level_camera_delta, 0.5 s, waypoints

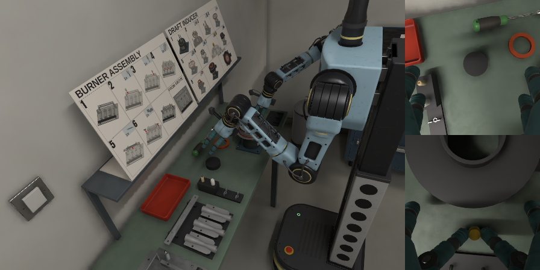R 188 852 1206, -32 94 12, 37 0 93, 112, tips 18 -66 131, 19 65 131, -19 17 133, -19 -12 132. L -29 691 835, -38 87 33, 65 -1 76, 112, tips 19 66 131, 19 -66 131, -19 -66 131, -19 65 131. Base. Camera 876, -8 62 78, 99 13 0

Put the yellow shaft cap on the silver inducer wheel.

R500480500500500500500i500500500m500497499r500506498 L500500500i500500500m500500500r500500500 B500500500
